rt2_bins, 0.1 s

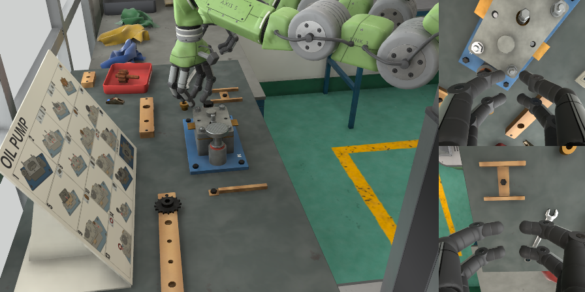R 445 -432 110, 0 0 -100, 100 1 0, 18, tips 18 -17 131, 18 17 130, -18 17 130, -18 -17 130. L 532 -177 99, 0 0 -100, 83 56 0, 18, tips 19 17 147, 18 -17 147, -18 -16 146, -18 16 147. Base. Camera 584 834 606, -10 -84 -54, -99 12 -2

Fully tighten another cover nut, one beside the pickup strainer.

0 128 128 128 128 128 128 218 128 128 128 128 128 128 128 128 128 128 128 128 128 128 128 128 128 128 222 128 128 128 128 128 128 128 128 128 128 128 128 128 128 128
